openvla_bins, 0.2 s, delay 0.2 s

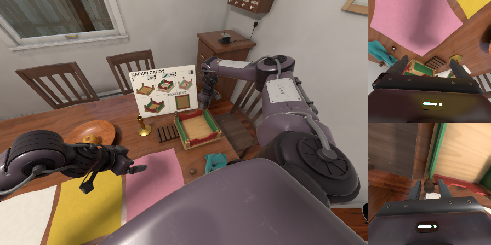R 138 -105 819, 0 61 79, -79 49 -38, 44. L -207 150 499, 23 28 93, -83 -44 34, 110. Base. Head -33 52. Camera 671, 0 -61 -79

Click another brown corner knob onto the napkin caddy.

133 129 108 128 122 120 101 128 128 128 128 128 128 255 128 128 128 128 128
